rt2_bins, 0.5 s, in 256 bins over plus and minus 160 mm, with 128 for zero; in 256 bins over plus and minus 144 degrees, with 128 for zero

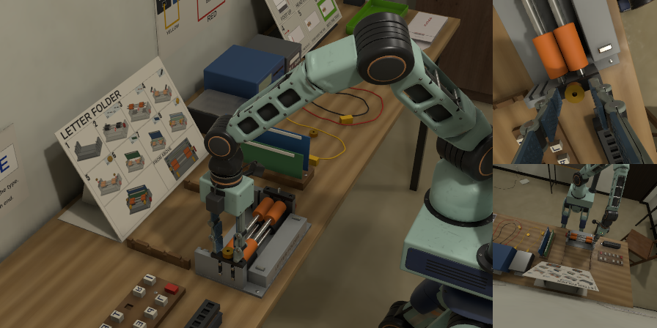R 444 253 110, 0 0 -100, -99 10 0, 40. Base. Camera -127 1247 1150, 38 -72 -58, -88 -47 0

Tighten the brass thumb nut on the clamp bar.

0 128 128 128 128 128 179 180 128 128 128
